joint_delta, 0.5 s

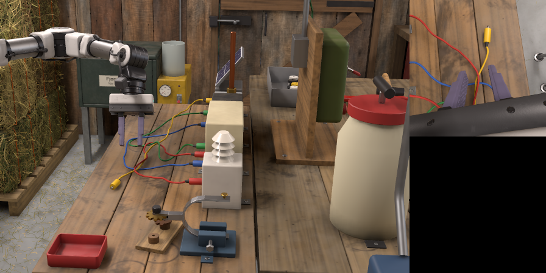R joints -60 88 88 110 -108 -69 41, 711 -73 87, 2 -50 -86, -100 -4 0, 34. Torso joints 677. Camera 917 -1412 605, -1 94 -35, 100 2 1

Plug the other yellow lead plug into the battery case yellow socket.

R591476519472492475605500 T499
